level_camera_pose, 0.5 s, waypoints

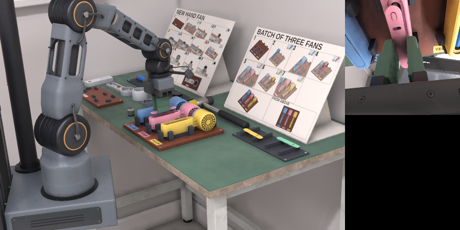R -70 601 1703, 1 100 0, 51 -1 -86, 15. Base. Camera 688, -2 35 94, 100 6 0
R483650676501600500551499414015 B500500500

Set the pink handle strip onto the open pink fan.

R483652676500600501551501414012
